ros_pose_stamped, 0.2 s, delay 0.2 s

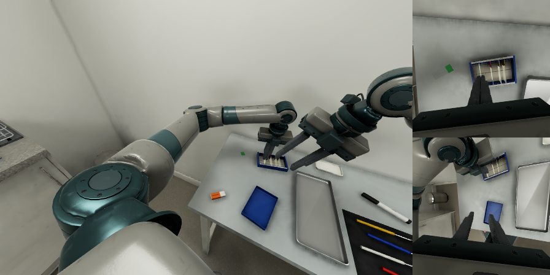R 499 107 236, -6 37 -93, 15 -91 -38, 44. L 661 215 46, 5 4 -100, 54 -84 0, 0. Base. Camera 115 64 568, 53 57 -63, 73 -68 0
right_pose: {position: {x: 0.4994, y: 0.1072, z: 0.2359}, orientation: {x: -0.978, y: -0.078, z: 0.015, w: 0.192}}
right_gripper: {position: 0.0445}
left_pose: {position: {x: 0.6612, y: 0.2149, z: 0.0461}, orientation: {x: -0.958, y: -0.284, z: -0.031, w: 0.012}}
left_gripper: {position: 0.0000}
base: {forward: 0.0000, left: 0.0000, turn_left: 0.000}

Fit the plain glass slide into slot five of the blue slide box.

right_pose: {position: {x: 0.4995, y: 0.1073, z: 0.2358}, orientation: {x: -0.978, y: -0.078, z: 0.015, w: 0.192}}
left_pose: {position: {x: 0.6632, y: 0.2161, z: 0.0366}, orientation: {x: -0.959, y: -0.285, z: -0.001, w: 0.001}}
base: {forward: 0.0000, left: 0.0001, turn_left: 0.000}
